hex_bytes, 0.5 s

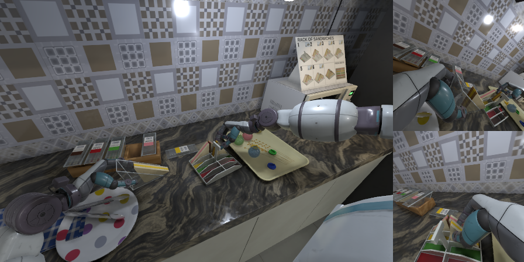R 115 496 603, -58 76 -29, -44 0 90, 6, tips 23 40 153, 24 76 155, 9 55 79. L -234 456 381, 82 48 32, 37 -1 -93, 52, tips 22 -23 153, 30 -95 155, 6 -96 154. Base. Head -34 35. Camera 595, 0 57 82, 100 0 0

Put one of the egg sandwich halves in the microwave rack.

8047F780D7F37D17F6FFF800800800800800800800800800800800800800800800B08800800800800800800800800800800800800800800
